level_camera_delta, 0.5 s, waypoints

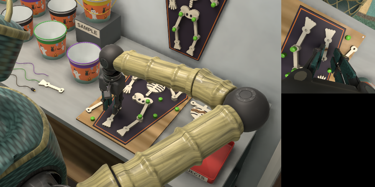R -59 1000 946, 0 100 1, -89 -1 45, 28. Camera 1057, 3 70 71, 100 -5 0

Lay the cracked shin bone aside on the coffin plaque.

R508500495499493500500
